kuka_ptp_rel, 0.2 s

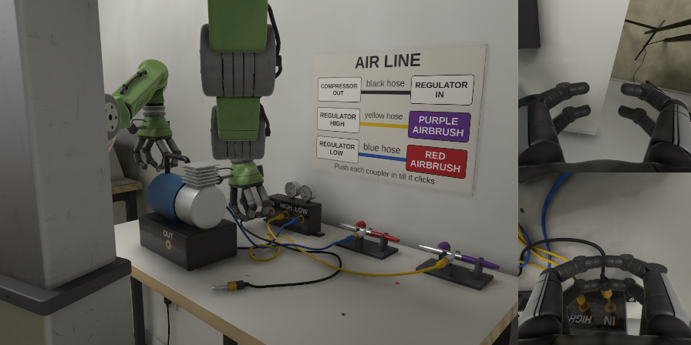R joints -32 22 14 60 127 127 103, 500 29 29, -2 -16 -99, 45 88 -15, 0, tips 18 -7 130, 18 5 130, -18 12 129, -18 -13 129. L joints 17 -7 56 64 60 -148 -53, 488 322 134, 0 0 -100, 11 99 0, 40, tips 19 28 130, 18 -28 131, -18 -28 131, -18 28 131. Torso joints 808. Base. Camera -398 -492 362, 86 47 -20, 48 -88 0

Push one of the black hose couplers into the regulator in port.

R: PTP_REL {A1 0.33, A2 1.00, A3 -0.72, A4 -0.93, A5 0.66, A6 -1.08, A7 0.43}
L: PTP_REL {A1 0.00, A2 0.09, A3 -0.08, A4 -0.05, A5 -0.03, A6 0.04, A7 -0.03}
